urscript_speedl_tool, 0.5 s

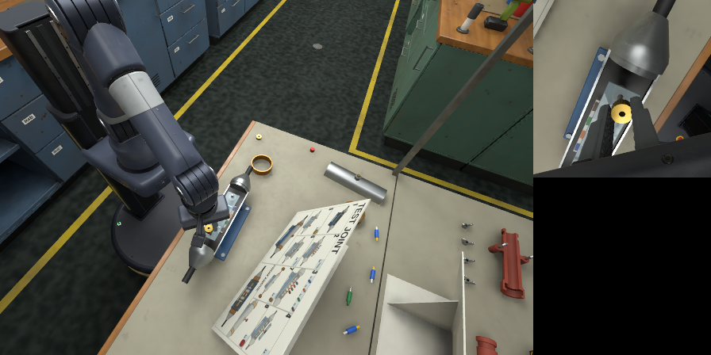R -103 664 275, 0 100 0, -94 0 -33, 21. Base. Camera 785, 7 83 56, 100 -8 0

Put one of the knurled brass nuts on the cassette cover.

speedl(in_tool([0.007, -0.002, 0.025, 0.00, 0.00, 0.00]), a=5)
rq_move(221)
set_base([0.000, 0.000, 0.000])
